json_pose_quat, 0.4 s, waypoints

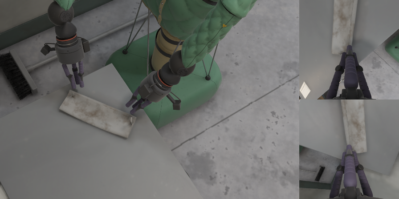R 599 184 888, 10 55 -83, 40 74 54, 16. L 489 344 888, 55 -9 -83, -38 -91 -15, 17. Camera 919 802 2252, -32 -30 -90, -83 54 12
{"right": {"position": [0.599, 0.184, 0.888], "rotation": [0.013, -0.208, -0.934, -0.291], "gripper": 0.016}, "left": {"position": [0.489, 0.344, 0.888], "rotation": [0.014, -0.934, 0.208, -0.290], "gripper": 0.017}}

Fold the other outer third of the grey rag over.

{"right": {"position": [0.580, 0.152, 0.956], "rotation": [0.012, -0.206, -0.934, -0.291], "gripper": 0.067}, "left": {"position": [0.453, 0.336, 0.956], "rotation": [0.013, -0.934, 0.207, -0.290], "gripper": 0.070}}
